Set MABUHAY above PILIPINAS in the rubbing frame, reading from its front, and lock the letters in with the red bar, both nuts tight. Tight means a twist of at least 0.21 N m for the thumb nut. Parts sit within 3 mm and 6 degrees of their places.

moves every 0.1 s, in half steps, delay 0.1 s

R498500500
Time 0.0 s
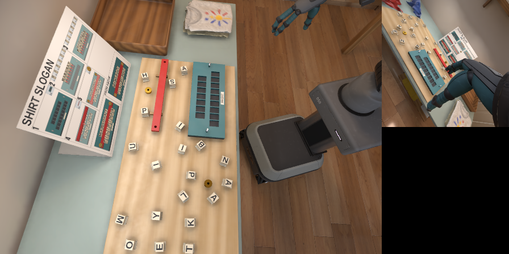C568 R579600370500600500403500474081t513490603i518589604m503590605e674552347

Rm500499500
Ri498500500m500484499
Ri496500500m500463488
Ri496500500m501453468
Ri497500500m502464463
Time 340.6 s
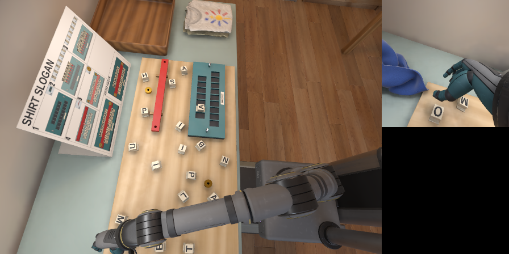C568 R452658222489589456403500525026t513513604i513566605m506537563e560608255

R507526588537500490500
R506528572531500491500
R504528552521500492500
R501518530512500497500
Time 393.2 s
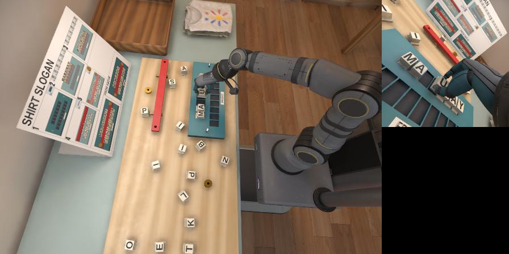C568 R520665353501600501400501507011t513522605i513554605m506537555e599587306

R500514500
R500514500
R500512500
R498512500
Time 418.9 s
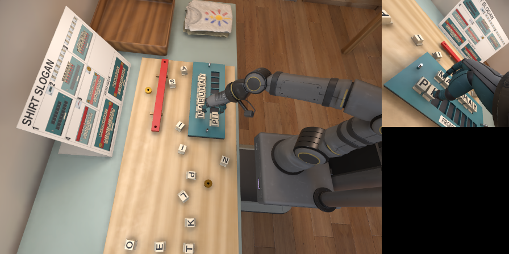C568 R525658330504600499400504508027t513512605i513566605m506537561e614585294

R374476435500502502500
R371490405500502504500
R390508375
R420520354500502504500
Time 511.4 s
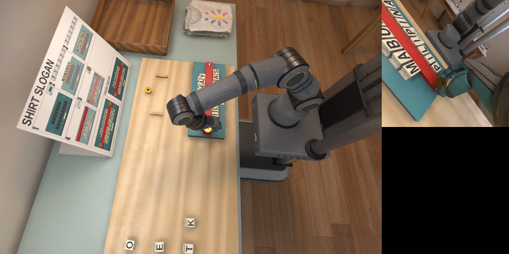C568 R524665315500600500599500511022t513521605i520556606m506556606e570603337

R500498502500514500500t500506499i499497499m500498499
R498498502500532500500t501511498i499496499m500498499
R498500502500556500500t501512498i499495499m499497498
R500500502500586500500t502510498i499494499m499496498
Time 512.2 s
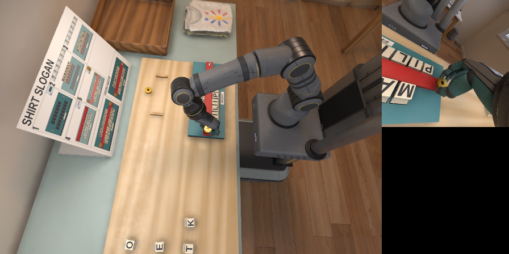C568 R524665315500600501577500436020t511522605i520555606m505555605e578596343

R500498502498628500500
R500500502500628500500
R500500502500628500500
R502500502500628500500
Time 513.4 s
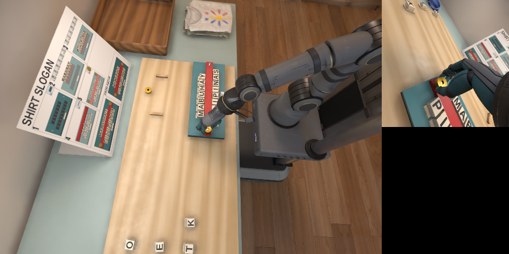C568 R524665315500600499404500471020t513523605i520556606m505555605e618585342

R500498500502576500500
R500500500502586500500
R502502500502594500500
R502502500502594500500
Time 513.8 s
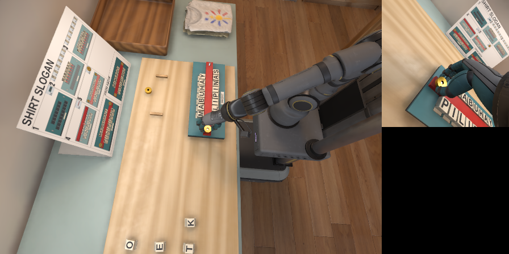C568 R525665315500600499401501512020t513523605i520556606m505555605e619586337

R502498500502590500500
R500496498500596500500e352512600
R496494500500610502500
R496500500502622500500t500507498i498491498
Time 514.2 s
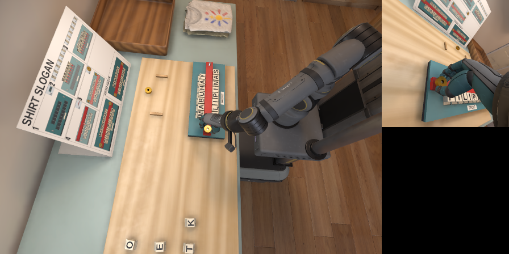C568 R525665315500600498430502571020t514523605i521557606m505556605e596588348

R498500500504626500500
R498500500504628498500
R500500500502628498500t503509498i499493498e421550460
R500500500502628498500e448540449
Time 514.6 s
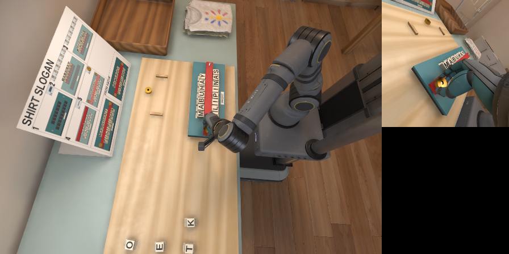C568 R524665315500600499500501600020t512522604i520555606m505555605e576597344

R500500500502626498500e468530443
R498498500502612498500e480522450
R498500500500590498500e491514455
R498498502500560500500e502506464
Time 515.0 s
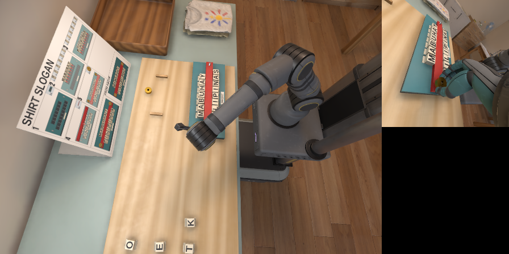C568 R524665315500600500568500573020t512522605i520555606m505554605e572601335

hold
R500498502500510500500
hold
Rm501498500
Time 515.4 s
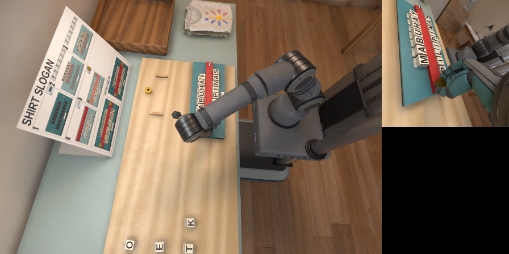C568 R524665315500600500581500558020t512522605i520555606m505554605e573602332

hold
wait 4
R500498504500494500500t501507499i499495499
R500498504500486500500t500502500i500499500m500499500e509496491
R500498504500466502500t500499500i500501500m500501500
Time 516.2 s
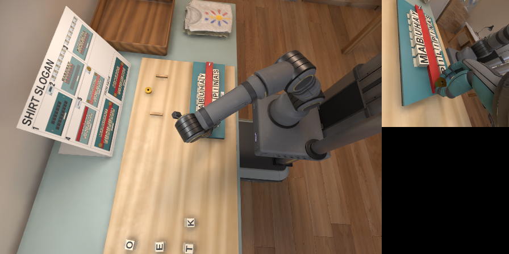C568 R525665315500600500579500561021t512521605i520555606m506554606e573601332

R500498502500444502500t500499500i500502500m500502500
R500498502500414500500t500498500i500502500m500503500
R500498502500392500500t500498500i500503500m500503500
R500500502500378500500t500496500i500505500m500506500
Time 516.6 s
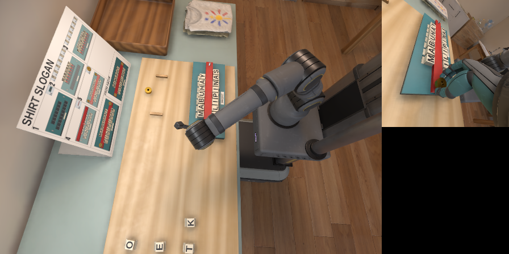C568 R524665315500600499543500590026t512519605i520558606m506557606e579597331

R500498500500374502500m500504500
R500498502500372502500t500499500
R500498502500372500500
R500498502500372500500i500500499
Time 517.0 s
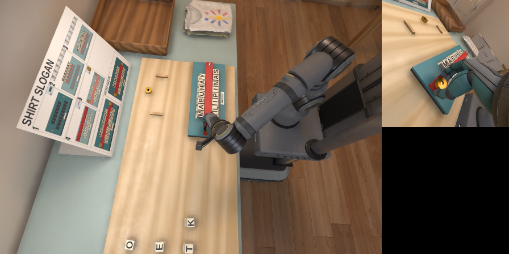C568 R524665315500600499476501597033t512516605i520562606m506561606e590591334

R500498502500372500500
R502498502500374502500
R502500502500376502500
R500500502500384500500
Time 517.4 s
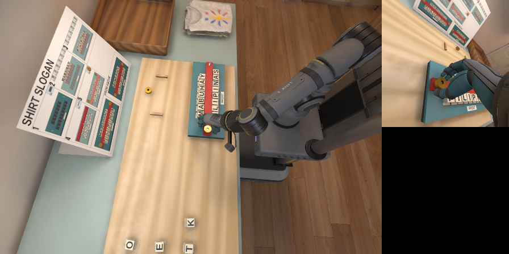C568 R525665315500600500414500550032t512517605i520561605m506561606e607586341

R498498502498396500500
R496496502498412500500
R496496502498424502500
R496498502498432500500
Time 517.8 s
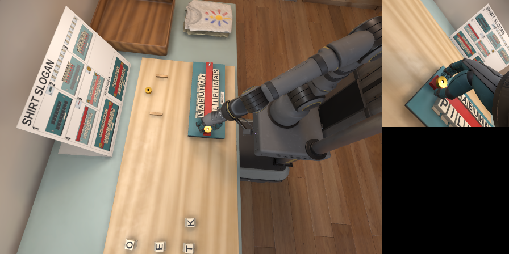C568 R525665315500600500401500484032t512517605i520562605m506561606e617585347

R498500502500434500500
R498500502500430500500
R498500500500424500500
R498500500500410500500
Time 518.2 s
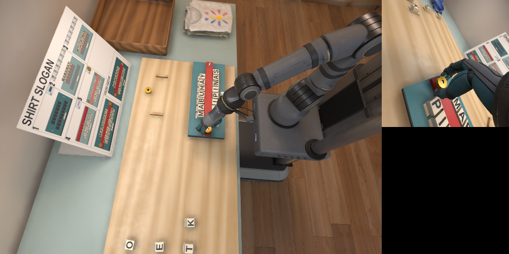C568 R525665316501600500417501445032t512517605i520562605m506561606e614585349

R498498500498396500500
R496498500498382502500
R496498500498376502500
R498500500498372500500
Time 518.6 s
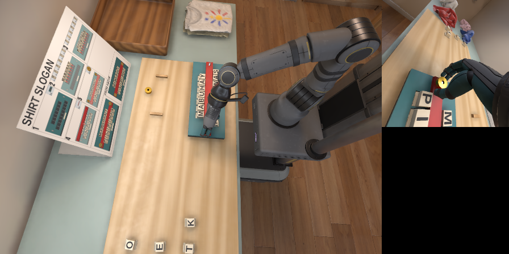C568 R525665315500600501461500408032t513517605i520562605m506561606e605586345

R500500500500372498500
R500502500500370498500
R500502502500370498500
R500502502500372498500
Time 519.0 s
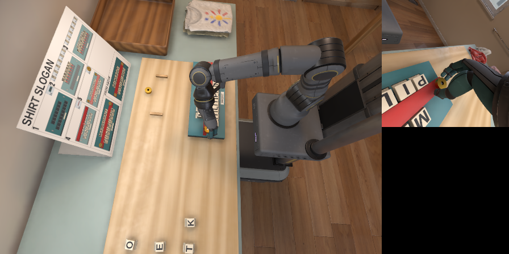C568 R524665315499600500548500412032t513517605i520562605m506561606e583594333

R500500502500372500500
R500500500500374500500
R500500500500376500500e464532488
R500500500500394498500e476520503
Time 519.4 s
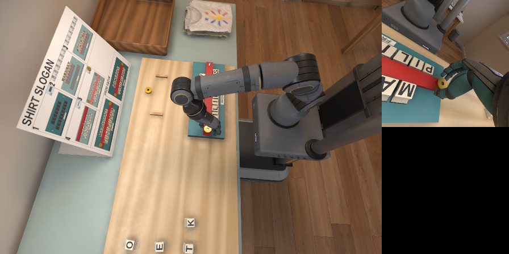C568 R524665315500600500596500473032t513517605i520562605m506561606e574602329

R500498502500416500500e485508512
R500498502500450500500
hold
hold
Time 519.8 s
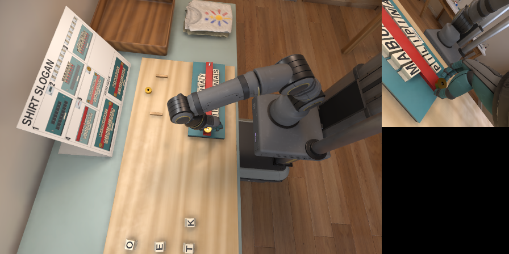C568 R524665315500600499599500511032t513517605i520562605m506561606e572603330

hold
Rt500504499i500498500m500496499
R500500500500502500500t500506499i500496500m500494499e497500508
R500500500500504500500t500506500m500494500e495500513
R500500500500506500500i500496500m500495500e496500515
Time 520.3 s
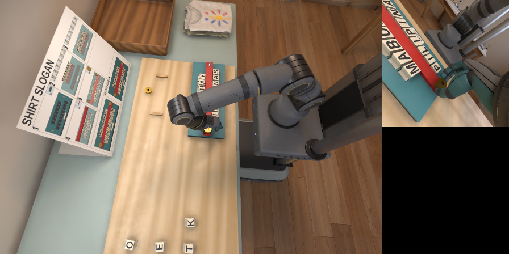C568 R524665315500600500599500511024t513521604i520558605m506557605e572603331

R500500502500508500500t500498500i500496500m499500500
R500500502500514500500m500501500
R498500502500532500500
R498500502500556500500t501507499i499500500m500497499
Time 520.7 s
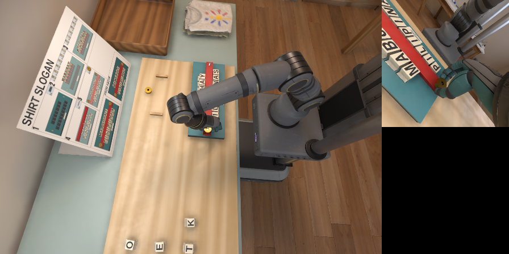C568 R525665315500600500600500504025t512519605i521556605m505557605e572603333

R500500502500584500500t501510498i499498499m500495498
R500500502500608500500t501510498
R500498502500622500500i499497499m500495499
R500498502498628500500
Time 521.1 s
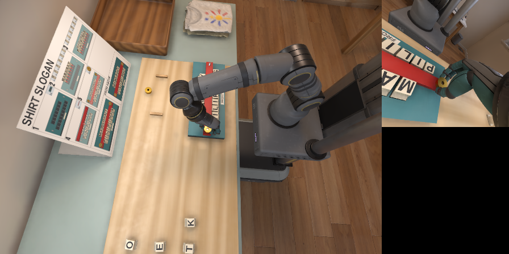C568 R524665315500600501583501444021t512522604i520556605m506555605e575598338

R500498502498628500500
R500498502498628500500
R500498502500628500500
R500498502500628500500
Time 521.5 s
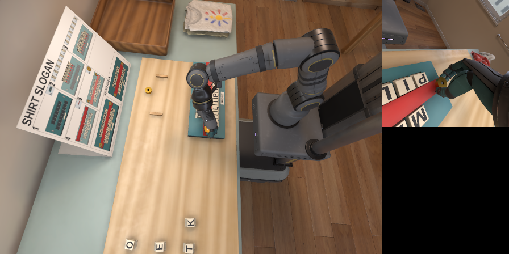C568 R524665315500600500518500402021t512522604i520556605m506555605e589590342

R502498502500628500500
R502498502498626500500
R502500504500622500500
R502500504500616500500
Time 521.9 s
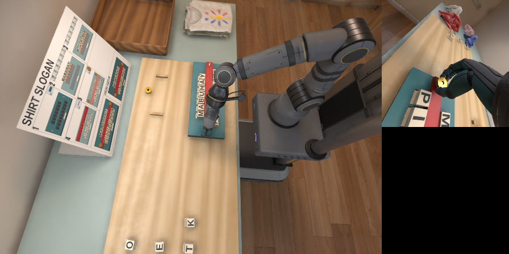C568 R524665315501600500443500418021t512522604i520556605m506556606e607585345

R502498502500600502500
R500498500500586502500
R500498500500574502500
R500498500500568500500
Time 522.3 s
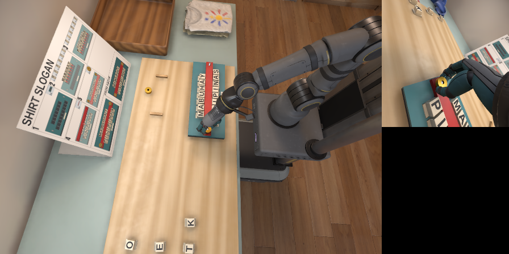C568 R525665315500600500408500462021t513523604i520557605m506556606e616585345

R500498500500566500500
R500500502502570500500e504500479
R500500502502578500500
R500500502502590500500
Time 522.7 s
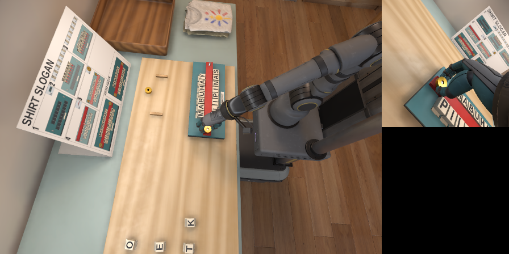C568 R525665315501600499400501498021t513523604i520557605m506556606e618585342

R500500502502606500500
R498498500502618500500
R498498500502626502500
R498498500502628502500
